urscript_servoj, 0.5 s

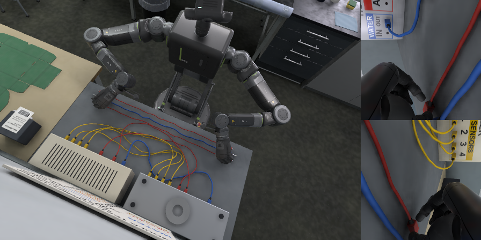R joints 76 61 -75 126 22 -104 39, 479 -364 19, 1 -71 -71, 100 1 0, 8, tips 15 30 125, 16 63 126, 6 44 74, -10 40 66, -21 39 60. L joints 72 61 -71 126 21 -105 38, 476 369 18, -1 71 -71, -100 -1 0, 8, tips 15 -31 124, 15 -64 125, 6 -44 74, -10 -40 66, -21 -39 60. Torso joints 180. Base. Camera 819 133 951, -42 -6 -90, -39 91 12
servoj([1.3209, 1.0656, -1.3098, 2.2026, 0.3920, -1.8175, 0.6762]) # right
rq_move(233) # right
set_thumb([0.015, 0.030, 0.125]) # right
set_index([0.016, 0.063, 0.126]) # right
set_middle([0.006, 0.044, 0.074]) # right
set_ring([-0.010, 0.040, 0.066]) # right
set_little([-0.021, 0.039, 0.060]) # right
servoj([1.2509, 1.0645, -1.2342, 2.2048, 0.3649, -1.8410, 0.6589]) # left
rq_move(233) # left
set_thumb([0.015, -0.031, 0.124]) # left
set_index([0.015, -0.064, 0.125]) # left
set_middle([0.006, -0.044, 0.074]) # left
set_ring([-0.010, -0.040, 0.066]) # left
set_little([-0.021, -0.039, 0.060]) # left
set_torso([0.180])
set_base([0.000, 0.000, 0.0000])

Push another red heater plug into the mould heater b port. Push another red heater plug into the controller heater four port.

servoj([1.3084, 1.0630, -1.3158, 2.1965, 0.3782, -1.8077, 0.6840]) # right
rq_move(254) # right
set_thumb([0.015, 0.036, 0.125]) # right
set_index([0.016, 0.057, 0.126]) # right
servoj([1.2393, 1.0635, -1.2405, 2.2017, 0.3521, -1.8329, 0.6673]) # left
rq_move(246) # left
set_thumb([0.015, -0.035, 0.124]) # left
set_index([0.015, -0.060, 0.125]) # left
set_middle([0.007, -0.044, 0.075]) # left
set_base([0.000, 0.000, 0.0001])
